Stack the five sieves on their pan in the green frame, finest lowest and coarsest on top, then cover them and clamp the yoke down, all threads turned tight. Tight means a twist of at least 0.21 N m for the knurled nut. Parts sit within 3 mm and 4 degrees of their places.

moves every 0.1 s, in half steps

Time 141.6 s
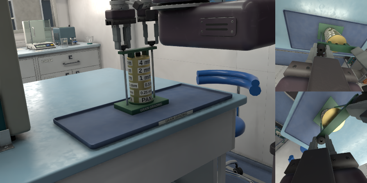C516 R510529521500600500401500512029e554429488 L485530500500600500587500550029e503426452

R501498498501608498500 L503498499500608500500
R501498498500608500500 L501498498500608500500
R501498498500608500500 L501498498499608502500
R504498498500608500500 L501498498501608503500
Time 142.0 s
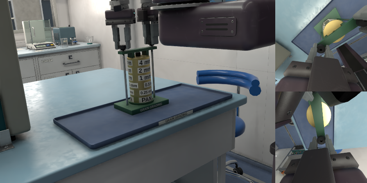C516 R510529521500600500443499582029e554429488 L485530500500600500595499469029e503426452

R504498498500608500500 L501498498501608503500
R504498498501608498500 L500498500501608503500
R504498498501608498500 L500498500501608503500
R504498498500608500500 L500498500501608503500
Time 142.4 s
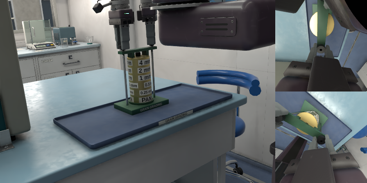C516 R510529521500600500522500597029e554429489 L485530500501600499541499409028e503426452

R502498497500608500500 L500498500501608503500
R503498495500606500500 L500498500502606501500
R503498495500606500500 L500498500502606501500
R503498495498608499500 L500498500502608501500
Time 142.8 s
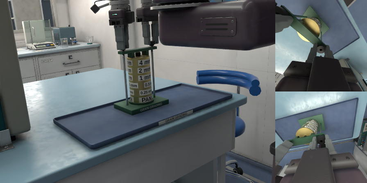C516 R510529522499600500587500550029e554428489 L485531500500600499460499408028e503426452

R503498495498608499500 L500498500502608501500
R503498495500584500500 L500498500502584501500
R503498495500540500500 L500498500502540501500
R501498494498484499510 L500498500502484501510
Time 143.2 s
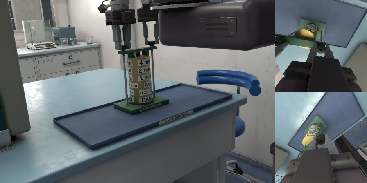C516 R510529522499600500600501505029e554428489 L485531500500600499423499436028e503426453

R501498494498430499500 L500498500503430499500
R502498497500400500500 L500498500503400499500
R501498498500392500500 L501498498500394500500
R501498498500392500500 L503498499500394500500
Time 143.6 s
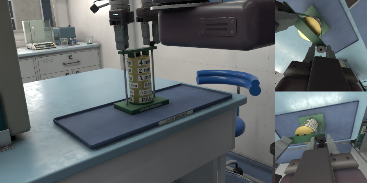C516 R510529521500600500577500564039e554428489 L485530500500600500476500403038e503426452

R501500498500392500500 L503498499500392500500
R501498498500392500500 L501498498500392500500
R501498498500394500500 L501498498500394500500
R501498498500394500500 L501498498501394498500
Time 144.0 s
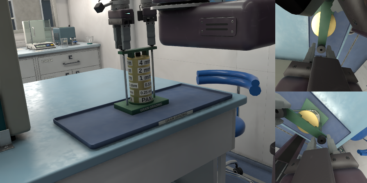C516 R510529521500600500494500600039e553428489 L485530500500600500564500423038e503426452

R501498498500392500500 L501500498501392498500
R501498498499392502500 L501500498500392500500
R503498499499392502500 L501498498500394500500
R503498499500394500500 L502498497501394498500
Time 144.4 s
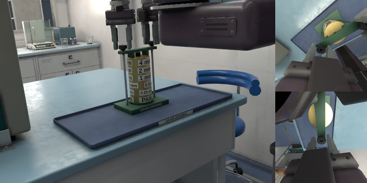C516 R510529521499600500422500562039e554428489 L485531500499600500600501496038e503426453

R501498498500394500500 L502498497501394498500
R501498498500392500500 L501498498499392497500
R501500498500392500500 L501498498499392497500
R501500498500392500500 L501498498500394500500
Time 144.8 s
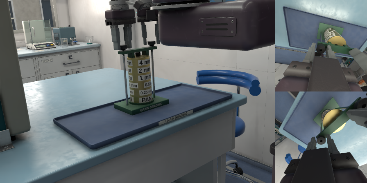C516 R510529521500600500401500484039e553428489 L485531500500600500570500571038e503426453

R501498498499392502500 L501498498500394500500
R502498497499418502500 L503498499501418498500
R501498498500462500500 L503498499500462500500
R501498498
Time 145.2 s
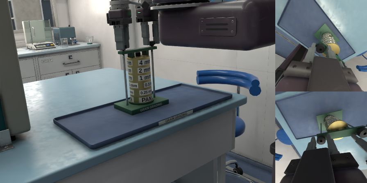C516 R510529521500600500420500440039e553428489 L485530500500600500530500595038e503426453

L501498498502500501500
hold
hold
R501498498502546501479 L502498497500546500480
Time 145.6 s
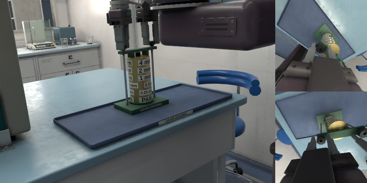C516 R510529521500600500420500440039e553428489 L485530500500600500530500595038e503425452

R501498498502594501500 L501500498500592500500
R503498499500608500500 L500500500500608500500
R501498498500608500500 L500500500499608502500
R501498498500608500500 L500500500501608503500
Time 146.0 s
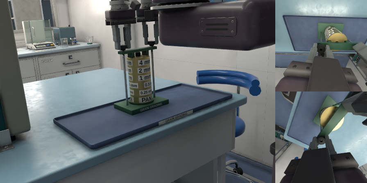C516 R510529521500600500403499523028e553427489 L485530500500600500592500539028e503426453

R501498498500606500500 L500500500502608501500
R503498499501606498500 L500500500499608502500
R503498499501608498500 L500500500501608503500
R504498498500608500500 L500500500501608503500
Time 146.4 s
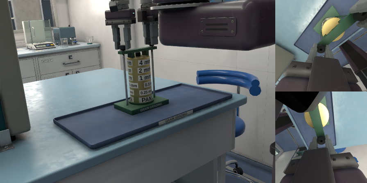C516 R510529521500600500443500582028e553427489 L485531500501600500594499467028e503426453

R504498498500608500500 L500500500501608503500
R504498498501608498500 L500500500501608503500
R504498498501608498500 L500500500502608501500
R505498496500608500500 L500500500502608501500
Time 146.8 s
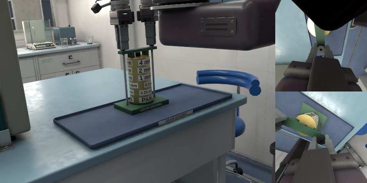C516 R510529521500600500522500597028e553427489 L485531500501600499539499408028e503426453

R505498496500608500500 L500500500502608501500
R505498496499608497500 L500500500502608501500
R503498495498608499500 L500500500503606502500
R503498495500608500500 L500500500503608502500
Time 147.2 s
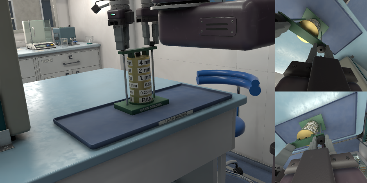C516 R510529522499600500592500539028e553427490 L485531500500600499449500414028e503426453

R503498495500598500500 L500500500502600501500
R503498495498560499500 L500500500502562501500
R501498494498514499510 L502500501502514501510
R501498494498458499500 L502498501502456501500
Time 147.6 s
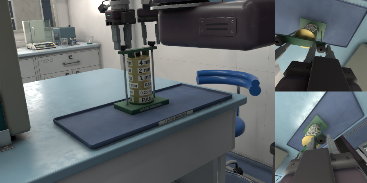C516 R510529521500600500600500510038e553427490 L485531500500600500425500434038e503426453

R502498497500412500500 L501498498500412500500
R503498499500394500500 L501498498501396498500
R501498498500392500500 L501500498501392498500
R501498498500392500500 L501498498500392500500
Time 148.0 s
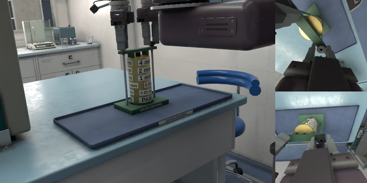C516 R510529521500600500570500571038e553427489 L485531500500600500485500401038e503426453

R501498498500392500500 L501498498500392500500
R501498498500392500500e503508499 L501498498501392498500e499500502
R501500498498392499500 L501498498501394498500
R501498498498394499500 L501498498498394499500
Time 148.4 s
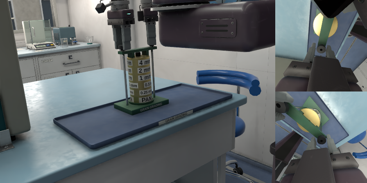C516 R510529521500600500484500599038e553428489 L485531500500600500571500429038e503425453

R501498498499394502500 L501498498498392499500
R501498498499392502500 L501500498501392498500
R501498498500392500500 L503498499501392498500
R501498498502392501500 L502498497500394500500
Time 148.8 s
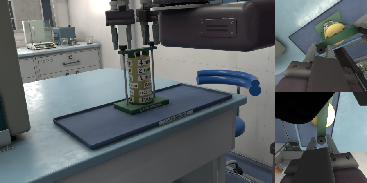C516 R510529521500600500422500563038e553428489 L485531500500600500600500495038e503425453

R501498498499392502500 L502498497500394500500
R504498498499394502500 L501498498501392498500
R503498499500394500500 L501498498501392498500
R501498498500392500500 L501500498501392498500
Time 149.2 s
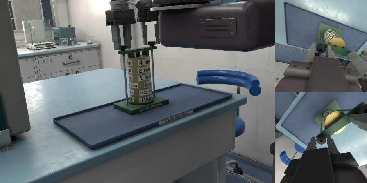C516 R510529521500600500403500474038e553427489 L485531500500600500563500577038e503425453

R501498498499400502500 L501500498500400500500
R501498498499440502500 L501498498500440500500
R501498498500480500500
L501498498500498500500
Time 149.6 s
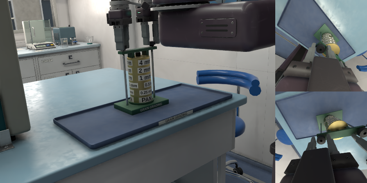C516 R510529521500600500420500440038e553427489 L485531500500600500531500595038e503425453

hold
hold
R501500498502546501480 L503498499500546500480
R501500498502594501500 L504498498500592500500
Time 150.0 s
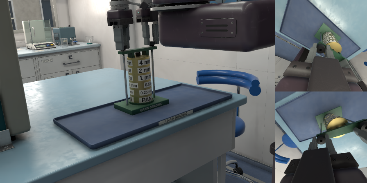C516 R510530521500600500408500462029e553427489 L485531500500600500553500585029e503425453

R502498497500608500500 L501498498500608500500
R502498497500608500500 L503498499502610501500
R502498497500608500500 L503498499502608501500
R502498497501608498500 L501498498500606500500
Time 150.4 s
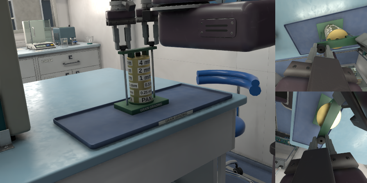C516 R510530521499600500410499543029e553427489 L485531500500600500598500518029e503425453

R502498497501608498500 L501498498499608502500
R502498497500606500500 L501498498499608502500
R502498497500608500500 L501498498501608503500
R502498497500608500500 L500498500502608501500
